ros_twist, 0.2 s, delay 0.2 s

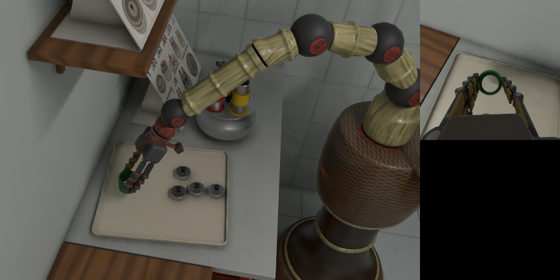R 891 81 90, 48 6 -87, 13 -99 0, 56. Camera 883 1023 1168, -17 -70 -69, -98 15 9

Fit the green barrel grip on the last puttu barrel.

twist: {linear: {x: -0.136, y: -0.127, z: 0.147}, angular: {x: -0.01, y: 0.00, z: 0.14}}
gripper: {position: 0.047}
